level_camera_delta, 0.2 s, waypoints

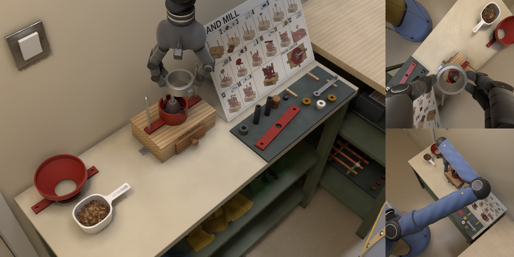R -25 802 813, -1 100 1, -99 -1 13, 62, tips 0 -39 178, 15 46 180, -15 45 180. Base. Camera 1095, 0 78 63, 100 0 0

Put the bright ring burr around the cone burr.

R484503547500501500485t500525493i500481497m500482497 B500500500
